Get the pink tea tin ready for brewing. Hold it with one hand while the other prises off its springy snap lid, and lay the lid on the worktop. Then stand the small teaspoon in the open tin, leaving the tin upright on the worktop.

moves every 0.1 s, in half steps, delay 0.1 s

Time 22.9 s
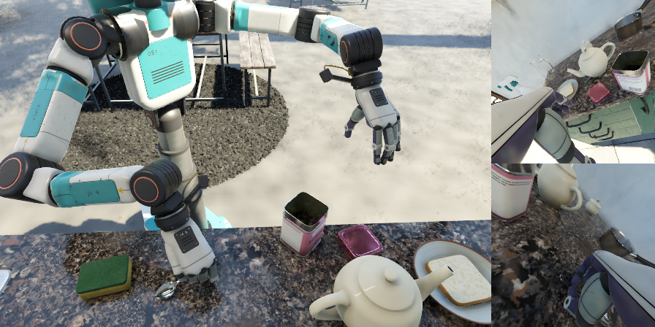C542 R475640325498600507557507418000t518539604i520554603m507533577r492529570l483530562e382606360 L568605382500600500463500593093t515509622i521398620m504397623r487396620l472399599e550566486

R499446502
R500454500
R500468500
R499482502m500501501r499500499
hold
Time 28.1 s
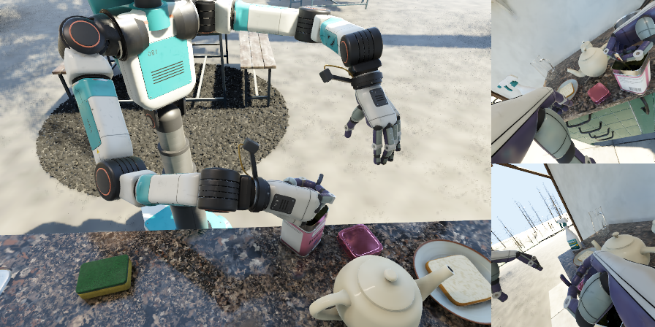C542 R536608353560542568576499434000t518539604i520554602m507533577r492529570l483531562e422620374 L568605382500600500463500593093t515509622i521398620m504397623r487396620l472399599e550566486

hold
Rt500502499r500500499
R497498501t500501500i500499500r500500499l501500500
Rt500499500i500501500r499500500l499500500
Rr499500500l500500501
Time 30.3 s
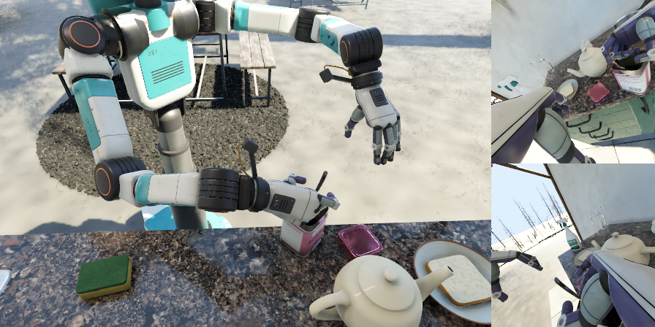C542 R536608353560542568575499434028t516516607i516580606m506536586r491531578l482532570e422620374 L568605382500600500463500593093t515509622i521398620m504397623r487396620l472399599e550566486

R498492499
R495486497
R493476493
R490466490
R486458485496500502500
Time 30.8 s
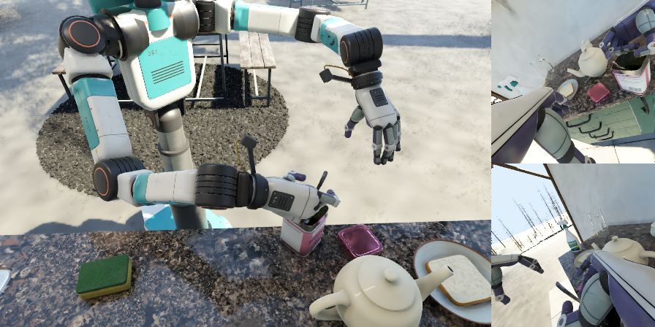C542 R535604352560542568575499434028t516516607i516580606m506536586r491531578l482532570e422619373 L568605382500600500463500593093t515509622i521398620m504397623r487396620l472399599e550566486

R480450479494500505500
R475442473489500509500
R469438467484500513500
R467442463483500515500
R469452464487500513500
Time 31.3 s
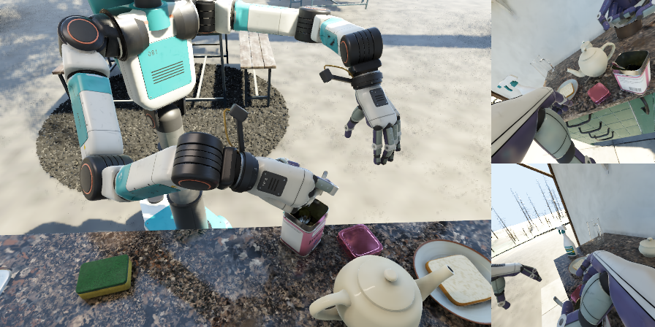C542 R529591346557551564575499434028t516516607i516580606m506536586r491531578l482532570e421610365 L568605382500600500463500593093t515509622i521398620m504397623r487396620l472399599e550566486

R476468474492500509500
R486482485494500505500
hold
hold
hold
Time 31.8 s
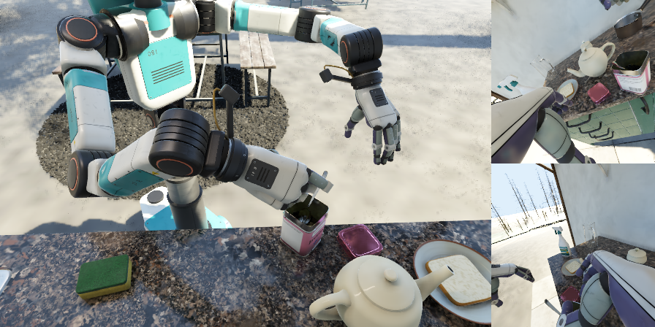C542 R523584339553561560575499434028t516516607i516580606m506536586r491531578l482532570e420603359 L568605382500600500463500593093t515509622i521398620m504397623r487396620l472399599e550566486

hold
hold
hold
hold
hold
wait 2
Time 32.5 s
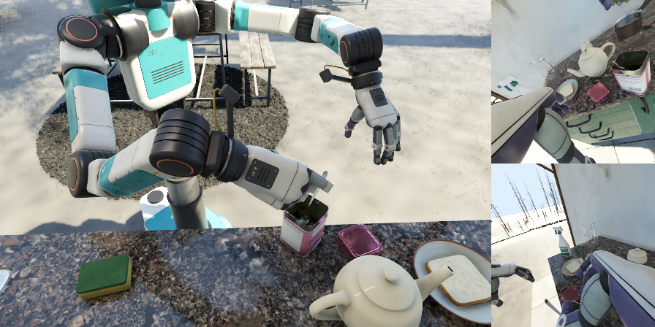C542 R523584339553561560575499434028t516516607i516580606m506536586r491531578l482532570e420603359 L568605382500600500463500593093t515509622i521398620m504397623r487396620l472399599e550566486

hold
hold
hold
hold
hold
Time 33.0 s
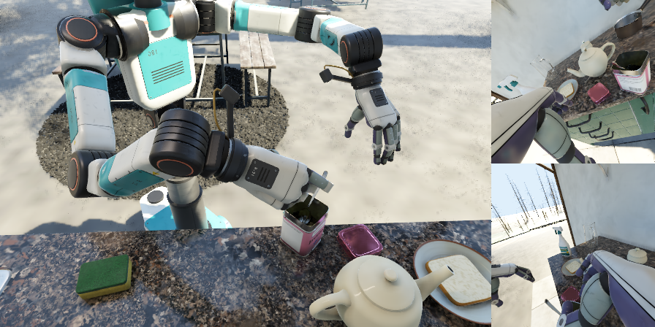C542 R523584339553561560575499434028t516516607i516580606m506536586r491531578l482532570e420603359 L568605382500600500463500593093t515509622i521398620m504397623r487396620l472399599e550566486

hold
hold
hold
hold
hold
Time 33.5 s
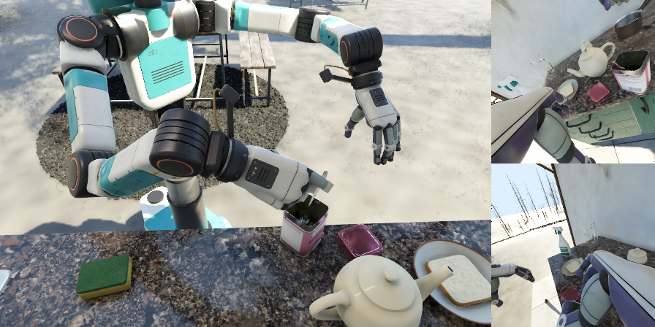C542 R523584339553561560575499434028t516516607i516580606m506536586r491531578l482532570e420603359 L568605382500600500463500593093t515509622i521398620m504397623r487396620l472399599e550566486

done
